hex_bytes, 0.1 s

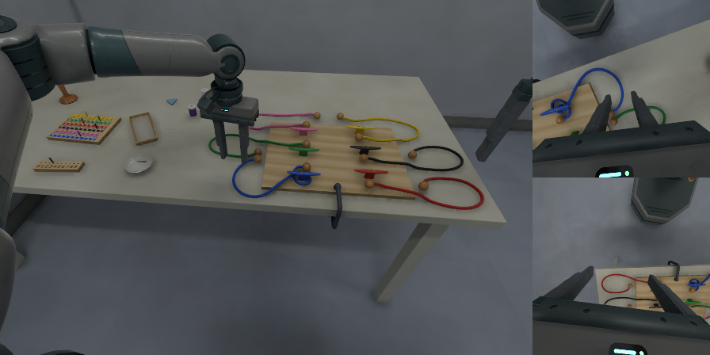R 446 322 355, 0 100 0, -96 0 27, 128. L -86 492 562, 0 100 0, -96 0 27, 46. Camera 564, 0 72 70, 100 0 0

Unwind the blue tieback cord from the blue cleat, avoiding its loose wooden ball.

800800800800800800000800800800800800800A98
